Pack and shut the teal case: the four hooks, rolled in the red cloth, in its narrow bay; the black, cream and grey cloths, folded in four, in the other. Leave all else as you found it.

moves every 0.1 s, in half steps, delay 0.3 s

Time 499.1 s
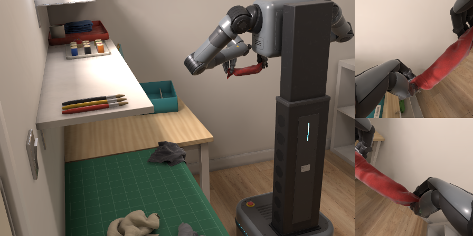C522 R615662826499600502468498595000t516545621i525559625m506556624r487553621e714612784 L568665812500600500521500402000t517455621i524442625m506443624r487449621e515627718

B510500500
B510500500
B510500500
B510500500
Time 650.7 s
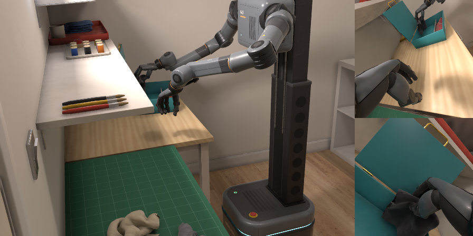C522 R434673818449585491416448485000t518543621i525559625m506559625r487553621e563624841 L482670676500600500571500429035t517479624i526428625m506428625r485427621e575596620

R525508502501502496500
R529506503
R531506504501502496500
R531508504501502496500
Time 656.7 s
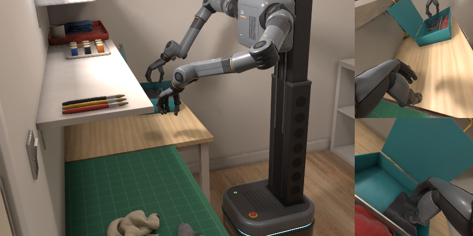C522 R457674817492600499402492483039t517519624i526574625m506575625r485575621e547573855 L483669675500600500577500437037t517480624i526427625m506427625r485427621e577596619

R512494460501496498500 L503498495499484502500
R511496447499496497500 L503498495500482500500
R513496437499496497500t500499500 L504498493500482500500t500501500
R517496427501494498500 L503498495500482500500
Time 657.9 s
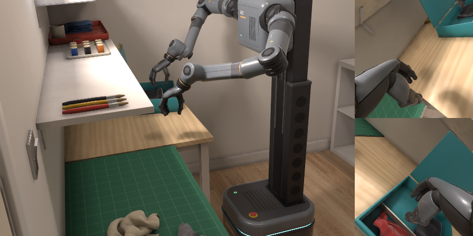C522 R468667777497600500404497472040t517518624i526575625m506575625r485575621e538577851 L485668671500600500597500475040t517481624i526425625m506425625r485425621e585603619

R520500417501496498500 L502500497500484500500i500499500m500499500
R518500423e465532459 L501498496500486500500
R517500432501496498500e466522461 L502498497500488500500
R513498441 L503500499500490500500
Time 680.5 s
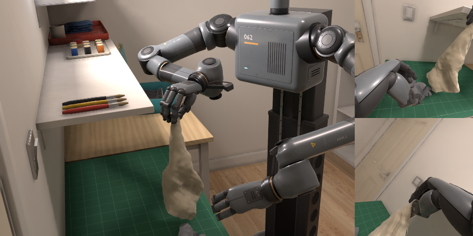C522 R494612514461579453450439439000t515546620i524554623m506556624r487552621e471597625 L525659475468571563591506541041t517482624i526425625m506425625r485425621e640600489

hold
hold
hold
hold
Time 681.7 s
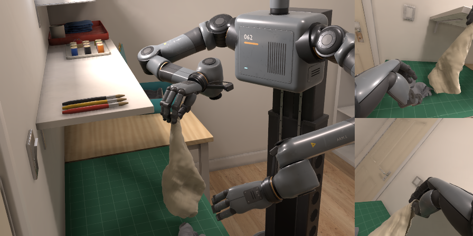C522 R494612514461579453450439439000t515546620i524554623m506556624r487552621e471597625 L525659475468571563591506541041t517482624i526425625m506425625r485425621e640600489

hold
hold
hold
hold
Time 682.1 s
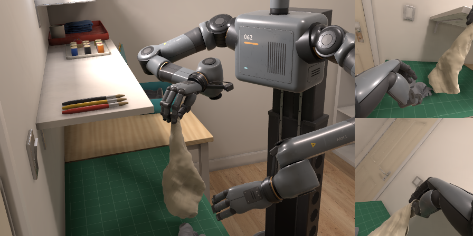C522 R494612514461579453450439439000t515546620i524554623m506556624r487552621e471597625 L525659475468571563591506541041t517482624i526425625m506425625r485425621e640600489

hold
hold
hold
hold
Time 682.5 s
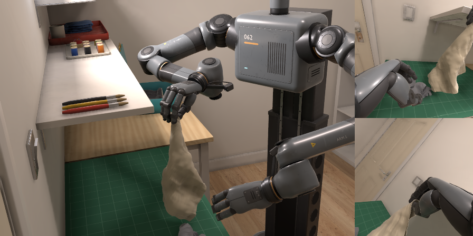C522 R494612514461579453450439439000t515546620i524554623m506556624r487552621e471597625 L525659475468571563591506541041t517482624i526425625m506425625r485425621e640600489

hold
hold
hold
B499500503
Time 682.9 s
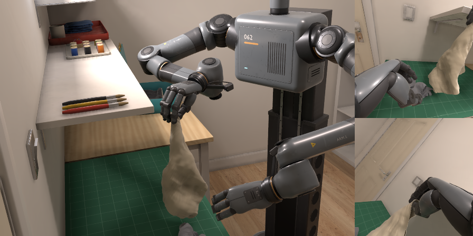C522 R494612514461579453450439439000t515546620i524554623m506556624r487552621e471597625 L525659475468571563591506541041t517482624i526425625m506425625r485425621e640600489

B497500511
B495500524
R504498501499498502500 L504498501 B492500537
R506498499 B489500547
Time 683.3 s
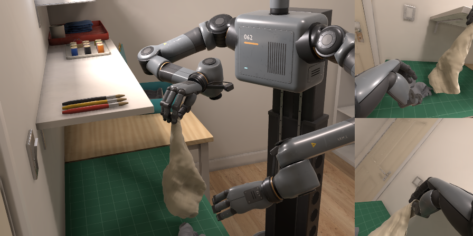C522 R494612514461579452450439439000t515546620i524554623m506556624r487552621e471597625 L525659475467571563591505541041t517482624i526425625m506425625r485425621e640600489

R506498499 L506500499 B487499555
L504500501 B486499562
R502500501 B484499568
L502498501 B483499572
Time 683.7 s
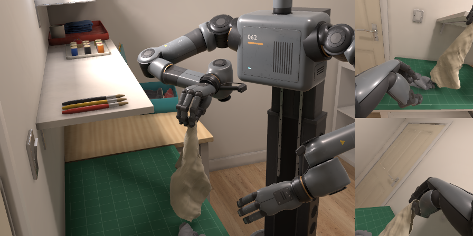C522 R509612506467579448458438433000t515546620i524554623m506557624r487552621e472597616 L544659471460571559586505551041t517482624i526425625m506425625r485425621e654600497

R502498501 B482499576
B482499578
B482498577
B483498575
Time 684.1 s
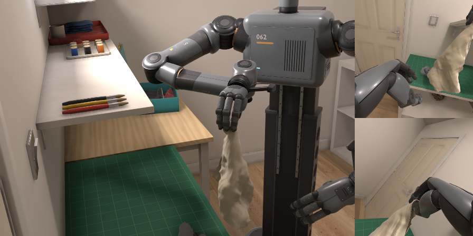C522 R537612495479579442473438426000t514546620i524554623m506557624r487552621e477597596 L579659469449571549573505568041t517482624i526425625m506425625r485425621e680600517

B484499570
B485499562
B486499556
L496500499 B488499549
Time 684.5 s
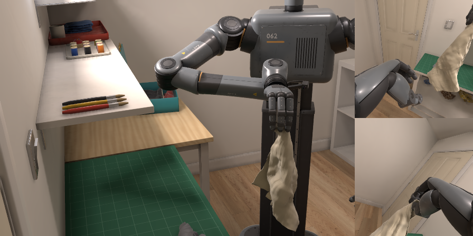C522 R570612491493579438492438422000t514546620i524553623m506557624r487552621e488597575 L617659476439570536555506583041t517482624i526425625m506425625r485425621e704600546

R497500501 B491499539
B493499528
R497502498 B496499516
R494502498 L494500498 B498500506
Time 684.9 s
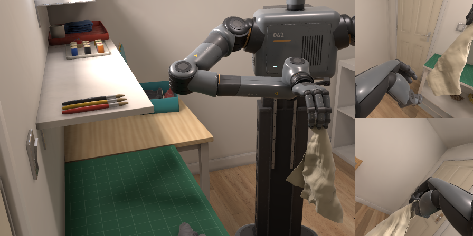C522 R593611494503578438505438422000t514546620i524553623m506557624r487552621e500597561 L642659486434570525540506591041t517482624i526425625m506425625r485425621e717600571

B495500500
L498500499 B486500499
R501496506500500500500 B476500499
B468500499
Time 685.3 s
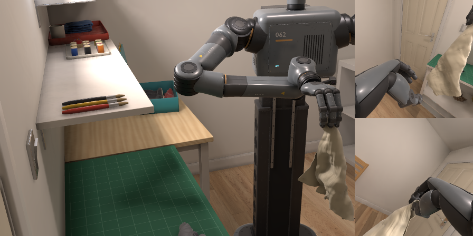C522 R599612495506579438508438422000t514546620i524553623m506557624r487552621e504597558 L648659489433570522536506593041t517482624i526425625m506425625r485425621e720600580

R502494511 B460500499
B452500499
B446500498
B441500498
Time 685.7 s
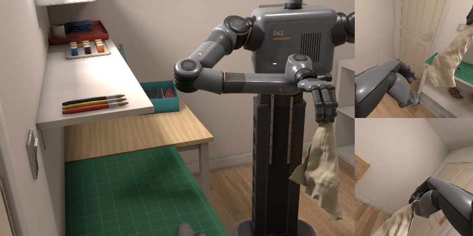C522 R599612506506579439508438422000t514546620i524553623m506557624r487552621e504597567 L649659501433570522536505593041t517482624i526425625m506425625r485425621e720600589

B437500499
B433500499
B432500499
B433500499
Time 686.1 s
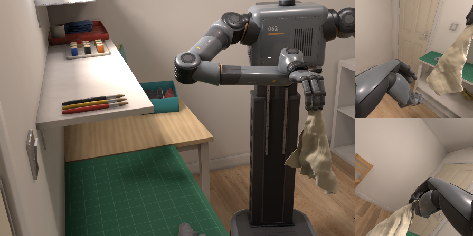C522 R599612531506579439508438422000t514546620i524553623m506557624r487552621e504597591 L649659525433570522537505593041t517482624i526425625m506425625r485425621e721600612

B434500500
B436500500
B440500500
B446500499
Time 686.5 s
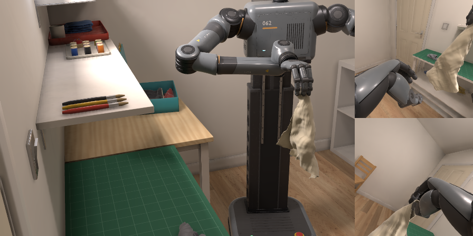C522 R600612562506579438508438422000t514546620i524553623m506557624r487552621e505597621 L649659555433571522537506593041t517482624i526425625m506425625r485425621e721600642

B452500499
B458500500
B467500500
B475500500
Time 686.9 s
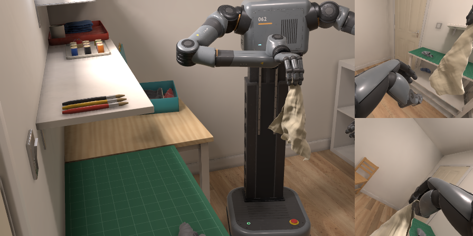C522 R600611588506578438507438422000t514546620i524553623m506557624r487552621e506597648 L650659582433571522537506593041t517482624i526425625m506425625r485425621e722600669

B484500500
hold
B499500497
B500500491
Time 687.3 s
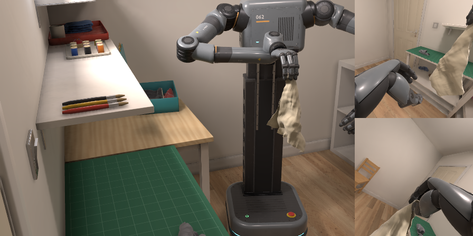C522 R601611601506578438507438422000t514546620i524553623m506557624r487552621e506597663 L650659595433571522537506593041t517482624i526425625m506425625r485425621e723600684

B499500482
B499500473
R497496505 L495496504 B498500465
R496498502 B498500458
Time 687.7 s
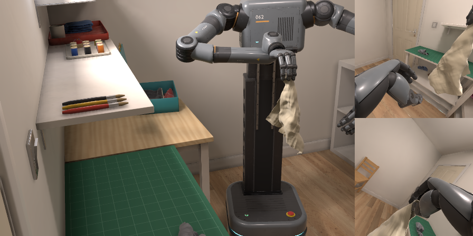C522 R598612601504579439506438421000t514546620i524553623m506557624r487552621e505597666 L647660594433570524539505592041t517482624i526425625m506425625r485425621e722600685

B497500451
B497500445
R499500502 B497500440
L499500502 B497500434
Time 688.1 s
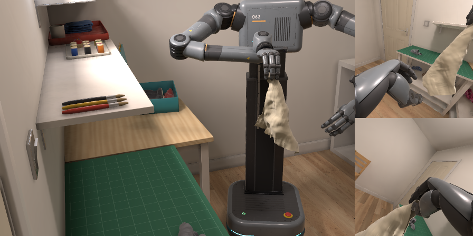C522 R582612605497579438497438421000t514546620i524553623m506557624r487552621e498597678 L631659592436571531549506587041t517482624i526425625m506425625r485425621e716600674

R499498502500502500500 L497500501500502500500 B496500429
R497500501 B496500425
B496500422
B496500420
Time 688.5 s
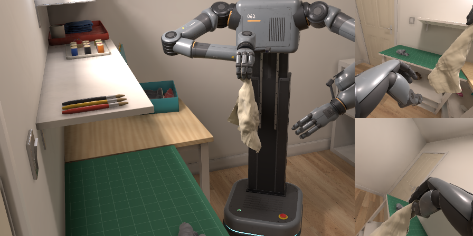C522 R558612613486579440482438423000t514546620i524553623m506557624r487552621e489597700 L603659591443570543565505576041t517482624i526425625m506425625r485425621e703600656

B496500418
B496500417
B495500417
B495500418
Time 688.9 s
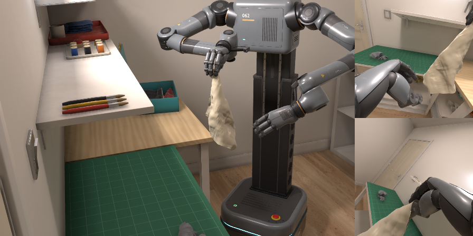C522 R530612630472579445464438430000t515546620i524554623m506557624r487552621e484597730 L568659598456570555581505558041t517482624i526425625m506425625r485425621e681601638

B496500419
R502498501 B496500422
B496500426
B496500430
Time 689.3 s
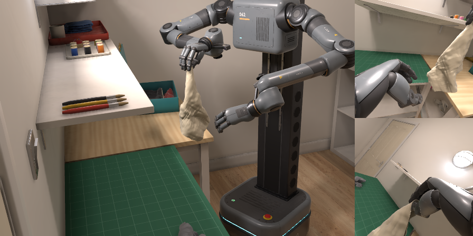C522 R505612654459579454448438441000t515546620i524554624m506557624r487552621e486597762 L535659614471570565593505536041t517482624i526425625m506425625r485425621e654601624

B497500434
Ri499488495 B497500440
B497500447
R501500498 B497500453
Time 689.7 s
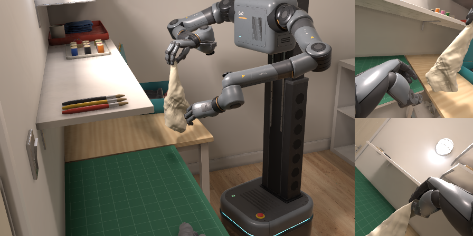C522 R489612680450579464436438454000t515546620i524555624m506557624r487552621e495597791 L509659635486570570599505514041t517482624i526425625m506425625r485425621e627601618

B498500460
B498500467
R501500498 L501500498 B498500475
L502500497 B499500483
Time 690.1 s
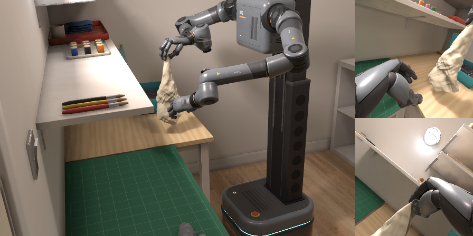C522 R482612701445579473429438465000t516546620i524555624m506556624r487552621e506597810 L494659653497570571600505498041t517482624i526425625m506425625r485425621e606601617

R502498497 L502500497500498500500 B500500491
L502500497
hold
hold
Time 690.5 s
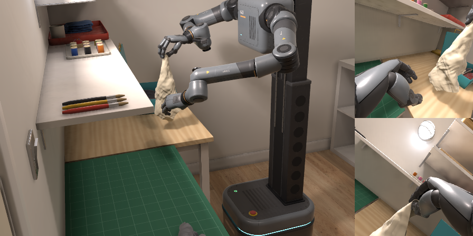C522 R480612710443579477427438470000t516546620i524555624m506556624r487552621e512597818 L489659661502571571600505492041t517482624i526425625m506425625r485425621e597601618

hold
hold
hold
hold
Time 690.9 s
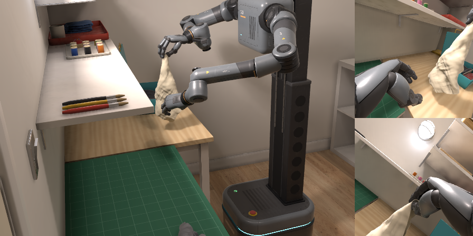C522 R480612710443579477427438470000t516546620i524555624m506556624r487552621e513597818 L489659661502571571600505492041t517482624i526425625m506425625r485425621e596600618

hold
hold
hold
hold
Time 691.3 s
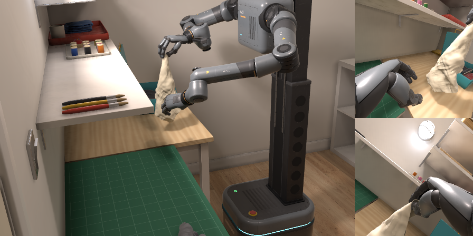C522 R480612710443579477427438470000t516546620i524555624m506556624r487552621e512597818 L489659661502571571600505492041t517482624i526425625m506425625r485425621e597600618

hold
hold
hold
hold
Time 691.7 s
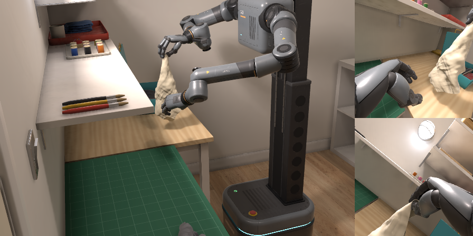C522 R480612710443579477427438470000t516546620i524555624m506556624r487552621e512597818 L489659661502571571600505492041t517482624i526425625m506425625r485425621e597600618

hold
hold
hold
hold
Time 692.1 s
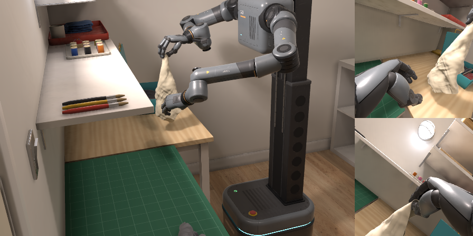C522 R480612710443579477427438470000t516546620i524555624m506556624r487552621e512597818 L489659661502570571600505492041t517482624i526425625m506425625r485425621e597600618

hold
hold
hold
hold
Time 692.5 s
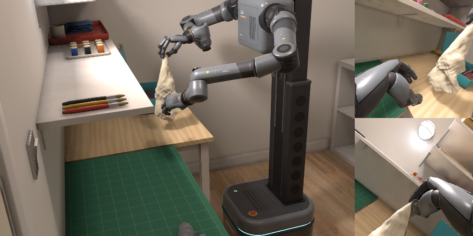C522 R480612710443579477427438470000t516546620i524555624m506556624r487552621e512597818 L489659661502570571600505492041t517482624i526425625m506425625r485425621e597600618

hold
hold
hold
hold
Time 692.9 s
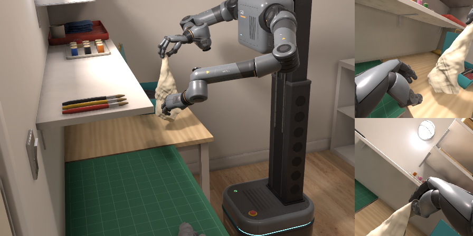C522 R480612710443579477427438470000t516546620i524555624m506556624r487552621e512597818 L489659661502571571600505492041t517482624i526425625m506425625r485425621e597600618

hold
hold
hold
hold
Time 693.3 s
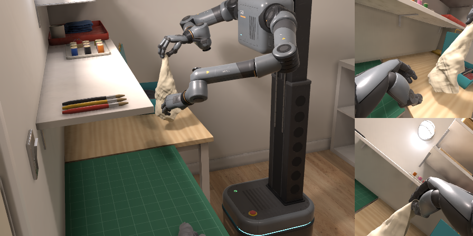C522 R480612710443579477427438470000t516546620i524555624m506556624r487552621e512597818 L489659661502571571600505492041t517482624i526425625m506425625r485425621e597600618

hold
hold
hold
hold
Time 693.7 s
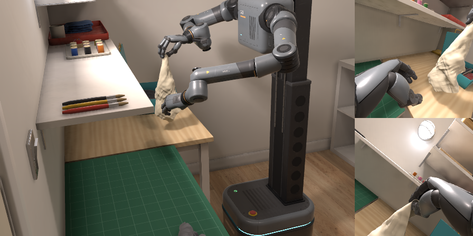C522 R480612710443579477427438470000t516546620i524555624m506556624r487552621e512597818 L489659661502571571600505492041t517482624i526425625m506425625r485425621e597600618

hold
hold
hold
hold
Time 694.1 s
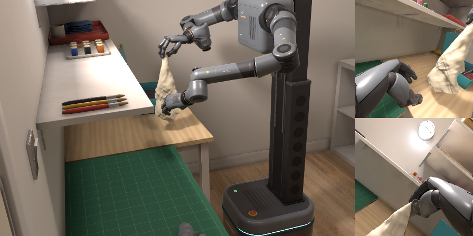C522 R480612710443579477427438470000t516546620i524555624m506556624r487552621e512597818 L489659661502571571600505492041t517482624i526425625m506425625r485425621e597600618

R503498499501496498500
R506498499501490498500 L498498499500502500500
R507498500501486498500 L498498499500504500500
R507498500502484497500 L498498499500504500500
R510496499503482495500 L497498498500506500500
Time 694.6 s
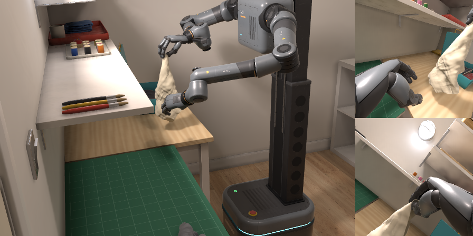C522 R480612710443579477427439469000t516546620i524555624m506556624r487552621e513597819 L489659661502570571600505492041t517482624i526425625m506425625r485425621e597600618

R512496496505480496500 L497498498500506500500
R512496496505476496500 L497498498500506500500
R514494497503474495500 L497498498498506499500
R513494499503474495500e510470531 L497498498498508499500
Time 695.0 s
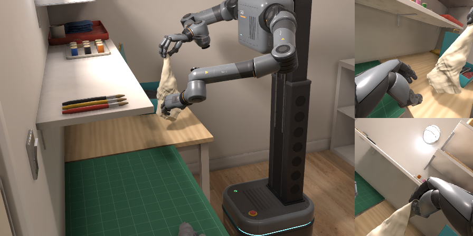C522 R482611709448581471430441459000t516546620i524555624m506556624r487552621e514594824 L488659660504570571599505489041t517482624i526425625m506425625r485425621e595601619

R514496497503472495500e510466528 L497498498500508500500
R515496496503470495500 L495496497500508500500
R515496496506470494500 L495498497500508500500
R515494496506470494500 L497498498500508500500
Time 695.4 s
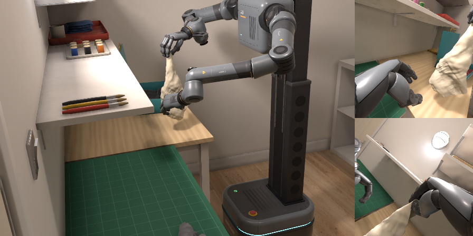C522 R485610708456583466438445445000t515546620i524555624m506556624r487552621e516589830 L488659660508571570599505484041t517482624i526425625m506425625r485425621e593602620

R515494496504470493500t505516493 L497498498500508500500
R515496496504470493500 L497498498499508497500
R513496494506470494500 L497498498498508499500
R512496496506470494500m500493497 L497498498500508500500
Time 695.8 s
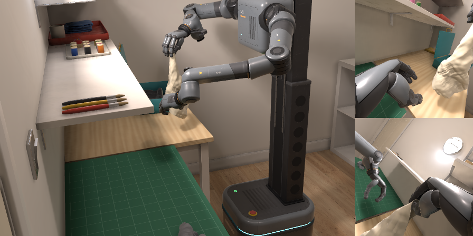C522 R489609707468586461451449429000t515546620i524554624m506557624r487552621e518582834 L487658659513571570597505477041t517482624i526425625m506425625r485425621e590603621

R513494494504470493500t505516493e499444497 L496498499500508500500
R513494494503472495500e499442494 L497498501500508500500
R513496494505472496500 L498498499500506500500
R512498496507472497500 L497498501500506500500
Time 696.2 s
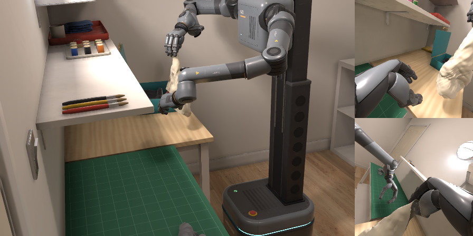C522 R493609706481589459467455417000t514546620i524554624m506557624r487552621e518573836 L486658659518571569596504472041t517482624i526425625m506425625r485425621e586604622

R512496496506474499500t505517492r500499500 L497498501498508499500
R512496496504480501500
R509498497504484501500 L500498500500504500500
R506500499504486501500e502448475 L500498500500504500500
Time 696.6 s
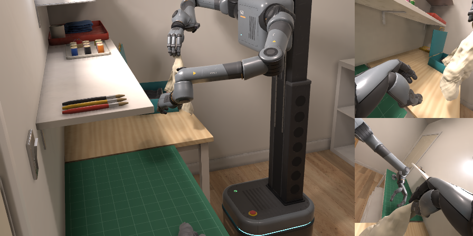C522 R496608705492591459485459410000t514546620i524554624m506557624r487552621e518559834 L486657659521571567594504466041t517482624i526425625m506425625r485425621e584604623

R506498499503486499500 L500498500500504500500
R512500496504484501500 L499500502500504500500
R517498492506476502500 L497500501498506499500
R518500495507470500500 L497500501499508497500
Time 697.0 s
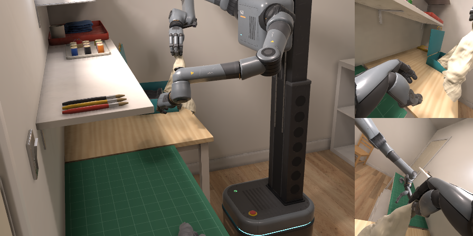C522 R498608704497592461497461408000t514546620i524554624m506557624r487551621e518546828 L486657659524571566593503463041t517482624i526425625m506425625r485425621e582604624

R517498497506466499500 L496498502501508498500
R516496494504466501500 L496498502500508500500
R517496492506466502500 L497498501498510499500
R518498491506468502500 L500498500498510499500
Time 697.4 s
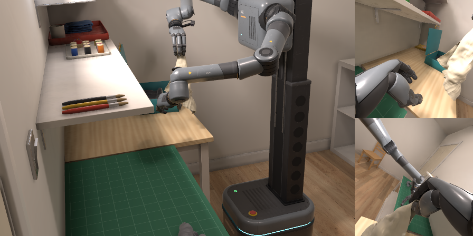C522 R501608703501593464512465407000t514546620i524554624m506557624r487551621e516551827 L486657659528571565591502459041t517482624i526425625m506425625r485425621e579604625

R516498491506470502500 L497498501500508500500
R514498493506470502500 L497498501500508500500
R513498494506470502500e485506466 L497498501498508499500
R513498494504472501500 L498498503498508499500
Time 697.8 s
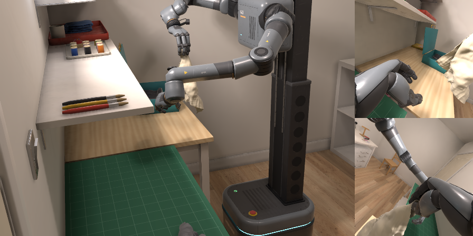C522 R505607702508595470536469412000t513546620i524553623m506558624r487551621e511559822 L485657659533571562588502452041t517482624i526425625m506425625r485425621e575604627

R513498494504474501500 L499498502500506500500
R512498493506474502500 L499498502500506500500
R512498493506476502500 L499500502501506498500
R511498495504480501500 L499500502499506497500
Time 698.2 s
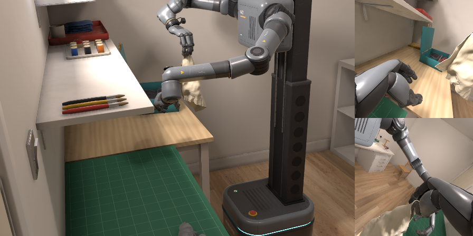C522 R508607701513596477555473421000t513546620i524553623m506558624r487551621e508561815 L484656659537571560585501447041t517482624i526425625m506425625r485425621e571604629

R508498496503482502500 L499500502498506499500
R507498497503484502500 L499498502
R507498497502486501500 L499498502500504500500
R505498496502492501500
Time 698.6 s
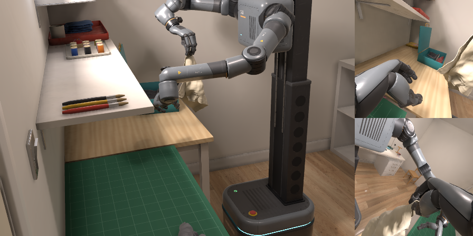C522 R510607700516597483569477431000t513546620i524552623m506558625r487551621e505563808 L484656659540570558582500443041t517482624i526425625m506425625r485425621e569603630

hold
R500500500500498500500
hold
hold
